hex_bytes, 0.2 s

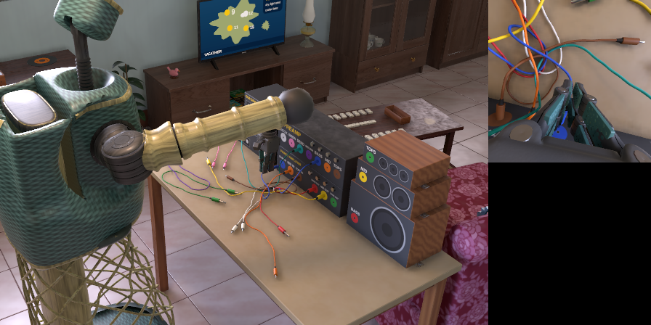R 104 1291 2095, -2 100 -2, -55 1 84, 6. Base. Camera 1350, 1 52 86, 100 -1 0

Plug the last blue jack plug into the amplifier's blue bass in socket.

800800800800800800FFF800800800
